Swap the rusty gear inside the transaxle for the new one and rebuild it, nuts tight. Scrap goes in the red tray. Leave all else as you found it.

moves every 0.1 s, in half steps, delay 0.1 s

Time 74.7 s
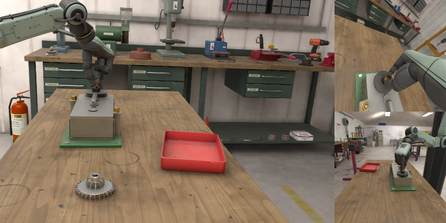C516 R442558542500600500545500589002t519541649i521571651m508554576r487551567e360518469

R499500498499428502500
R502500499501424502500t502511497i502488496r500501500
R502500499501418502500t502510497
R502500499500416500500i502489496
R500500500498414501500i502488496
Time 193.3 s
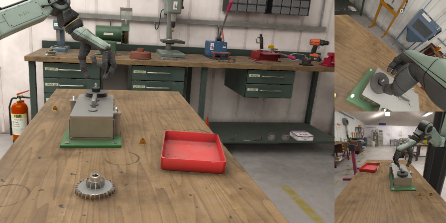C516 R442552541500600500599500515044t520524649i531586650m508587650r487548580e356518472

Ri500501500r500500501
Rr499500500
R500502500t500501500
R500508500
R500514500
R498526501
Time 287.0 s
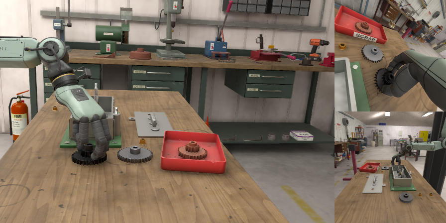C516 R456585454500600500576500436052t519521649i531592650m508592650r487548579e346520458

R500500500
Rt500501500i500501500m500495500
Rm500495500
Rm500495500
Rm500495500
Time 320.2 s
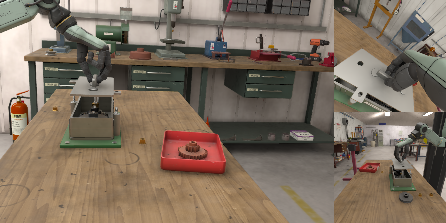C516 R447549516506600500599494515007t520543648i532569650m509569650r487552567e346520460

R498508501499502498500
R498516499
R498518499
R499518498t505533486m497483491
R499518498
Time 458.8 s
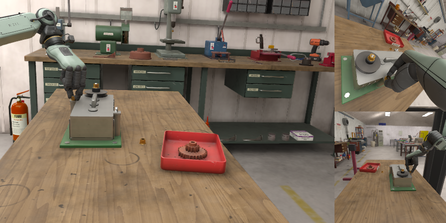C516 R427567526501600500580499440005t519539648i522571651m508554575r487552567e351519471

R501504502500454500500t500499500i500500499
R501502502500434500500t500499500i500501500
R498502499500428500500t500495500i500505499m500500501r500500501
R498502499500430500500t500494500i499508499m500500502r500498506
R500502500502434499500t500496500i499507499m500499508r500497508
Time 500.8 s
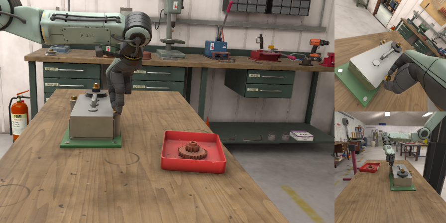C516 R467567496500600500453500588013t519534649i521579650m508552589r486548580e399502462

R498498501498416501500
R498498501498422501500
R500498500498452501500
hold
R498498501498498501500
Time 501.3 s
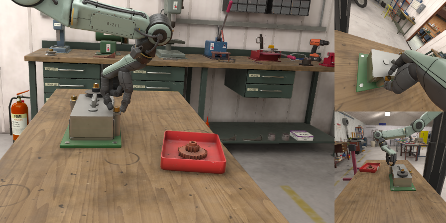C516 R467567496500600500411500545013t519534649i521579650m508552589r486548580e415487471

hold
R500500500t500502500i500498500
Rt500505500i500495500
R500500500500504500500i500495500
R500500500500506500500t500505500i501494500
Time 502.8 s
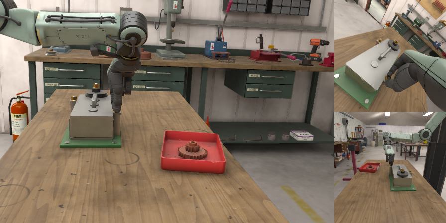C516 R467567497500600499478501597001t519541648i522571650m508552583r486548574e396504462

R499500498502580499500m500500496r500501497
R499500498501576498500
R500498500499574498500m500501497r500501497
R500498500499572498500
R500498500499568498500
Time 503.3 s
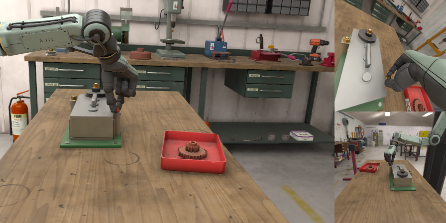C516 R467567497499600500549500587002t519541648i522571650m508552578r486550569e374515460

R500498500499564498500m500501498r500502499
R499498498500560500500
R499498498500556500500
R500498500499554498500
R498498501499554498500
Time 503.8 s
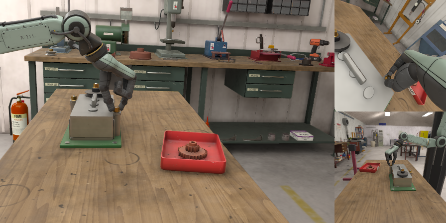C516 R467567496499600500589500546002t520541648i522571650m508554575r486552568e360518461

R500498500500552500500
R500498500500552500500
R500498500498554501500
R499498498498554501500
R499498498500556500500
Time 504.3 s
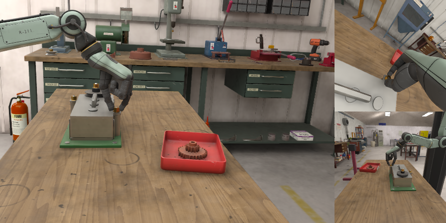C516 R467567497500600500600500497002t520541648i522571650m508554575r486552568e357519463

R500498500500560500500
R500498500500562500500
R500498500498566501500
R500498500498570501500
R500498500500574500500
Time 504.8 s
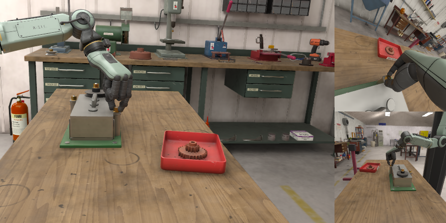C516 R467567497500600500581500441003t520541648i522571650m508554575r486552568e363517469

R500498500500576500500
R500498500499576502500
R500498500499578502500
R500498500500578500500
R499498498500572500500
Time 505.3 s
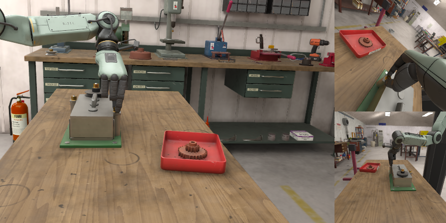C516 R467567497500600500521500402002t519541648i522571650m508554575r486552568e380509481

R499498498501544502500
R499498498501516502500t503512497
hold
hold
R500498500500496500500t502510497i501492498
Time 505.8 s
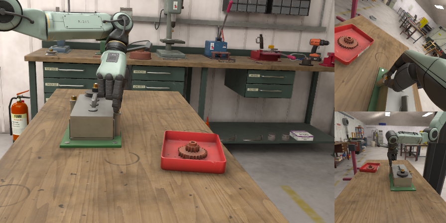C516 R467567496500600500494500400003t520540649i522571650m508554575r486552568e390503485

R500498500500490500500t500503499i500497499
R500498500500484500500t499500500i500500499
R500498500500476500500t499499500i500500499
R498500501500452500500i500501500
R498500501500428500500t500499499
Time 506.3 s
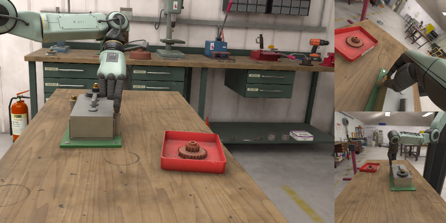C516 R468567497500600500511500401005t520539649i521572649m508554575r486552568e387505484

R498500499500418500500t500497500i500503500
R498500499502416499500t500494500i500505500m500499503r500499503
R500500500502418499500t499494500i499506500m500499505r500499506
R500500500499420498500t500497500i499503500m500499510r500499506
R500502500501424498500m500501506r500499506
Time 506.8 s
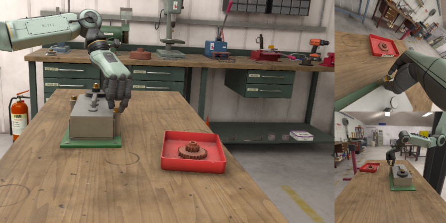C516 R467566497499600500576501435014t519533649i521579650m508552579r486551572e369515473

R498502499501428498500t500501500i500499500m500500503r500498505
R498500499501434498500m499500503r500498505
R500500500502438499500t500501500m499500503
R500500500502440499500
R500500500502442499500m500500503
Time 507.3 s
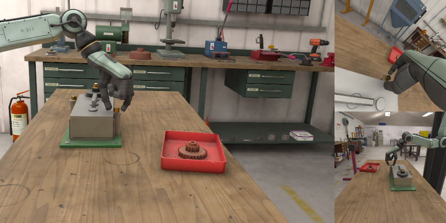C516 R467567496500600499600500494013t519534649i521579650m508552586r486548579e358518464

R500500500502444499500
R500500500502446499500
R499500498500444500500m500500501
R499500498500442500500
R502500499501442502500
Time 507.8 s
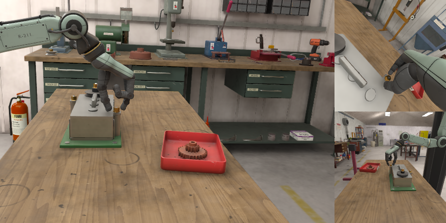C516 R467567496500600499589500546013t519534649i521579650m508552589r486548579e358519461

R502500499501438502500
R500500500500434500500
R500500500500430500500
R500500500501426502500
R499500498501422502500
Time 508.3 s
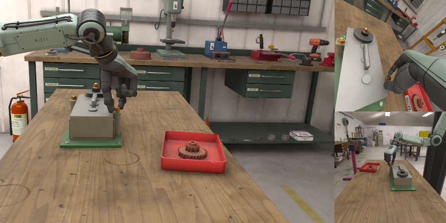C516 R467567497501600499545500589013t519534649i521579650m508552589r486548579e370516460

R499500498501418502500
R502500499501414502500
R502500499499414502500
R500500500499414502500
R498498501499414502500
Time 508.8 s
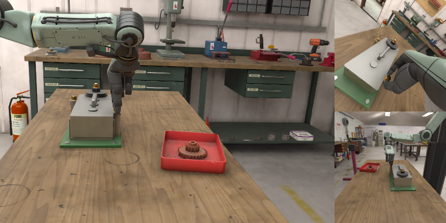C516 R467567496501600500468500595013t519534649i521579650m508552589r486548579e394505461

R499498502498414501500
R500498500498416501500
R498498501498422501500
R498498501498452501500
R498500501496482501500
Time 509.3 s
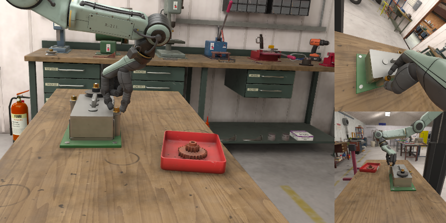C516 R467567497500600501412500547013t519534649i521579650m508552589r486548579e414488470

hold
hold
R500500500500504500500t500501500i500499500
R502500499t500505500i500496500
R500500500500506500500i500495500
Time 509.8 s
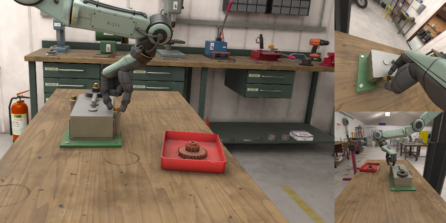C516 R467567496500600500411500545012t519534649i521578650m508552589r486548579e416486471

R500500500500508500500t500504500
R498500499500510500500t500504500i501495500
R500500500500518500500t500504500i501496500
R500500500500542500500t500502500i500498500
R500500500500566500500t500504499i500496499m500500499r500500499
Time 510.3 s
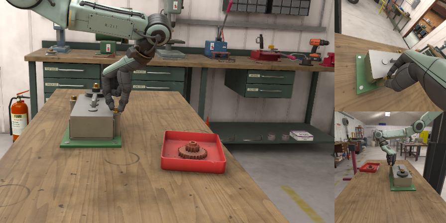C516 R467567497500600500418500557003t519540649i522572650m508552589r486548579e414488470

R498500499500578500500t501508497i501491497m500500497r500500497
R498500499500580500500t501511496i502488496m500500496r500500496
R500500500500580500500m500500496
R500500500501582498500t502512497i502488496m500500496r500500497
R500500500501582498500m500500496r500500497
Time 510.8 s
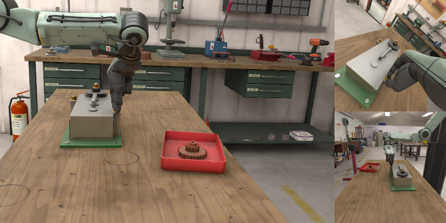C516 R467567497499600499485500599002t519541648i522571650m508552584r487548575e392507461

R499500498499580498500m500500496r500500497
R499500498499578498500m500500496r500501497
R498500501499576498500
R500500500500572500500m500500497r500501497
R500500500499568498500
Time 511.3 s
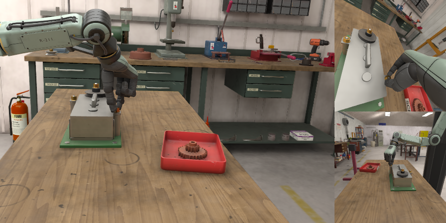C516 R467567496499600500549501587002t519541648i522571650m508553579r486549571e374515460

R500500500499564498500m500501497r500501497
R498498501499560498500
R500498500499556498500
R500500500499554498500m500501499r500501499
R500500500500552500500
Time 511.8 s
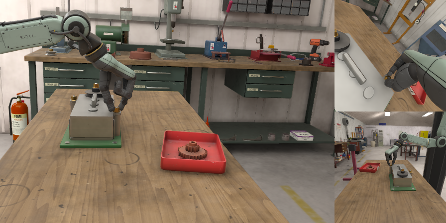C516 R467567496500600500589500545002t519541648i522571650m508554576r486551568e360518461

R500498500500552500500
R500498500500552500500
R500500500500552500500
R500500500500554500500
R500498500498556501500
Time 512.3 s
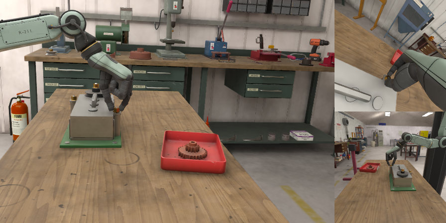C516 R467567496500600500600500497003t519541649i522571650m508554575r486551567e357519462

R500500500498560501500
R500500500500564500500
R500498500500566500500
R500498500498570501500
R500500500498574501500
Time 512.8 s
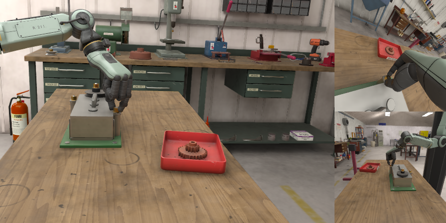C516 R467567496500600500581500441003t520541649i522571650m508554575r486551567e363517469

R500500500500576500500
R500498500500576500500
R500498500499578502500
R502498499501578502500
R501498498501572502500
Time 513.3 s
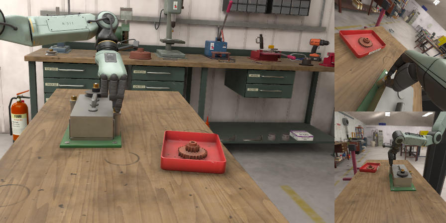C516 R467567497500600500521500402003t519541649i522571650m508554575r486551567e380509481

R499498498501544502500
R499498498501516502500t503513496
R499498498500502500500
hold
Rt502510497i501492497
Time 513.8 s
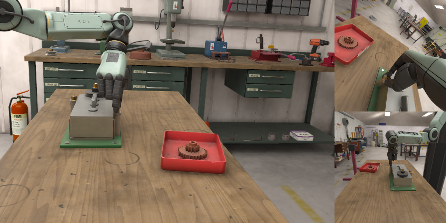C516 R467567496500600500494500400003t520541649i522571650m508554575r486551567e390503485

R500500500500496500500t500503499i500497499
R500500500500490500500t499500500i500501500
R499500498500484500500t500499500
R499500498500476500500t500499500i500501500
R498502501500454500500t500499500i500501500
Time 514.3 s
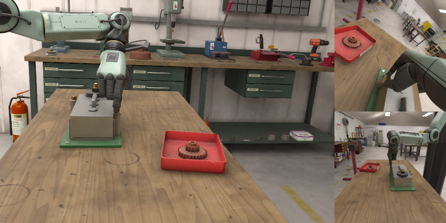C516 R467567496500600499503499400006t520538649i522572650m508554575r486551567e388504484

R498502501500432500500t500498500i500503500
R498500501500422500500t499495500i499505500m500498503r500499504
R499500498502420499500t500496500i499505500m500500505r500499506
R499500498502422499500i499503500m500499509r500499507
R500500500501424498500m500501506r500499507
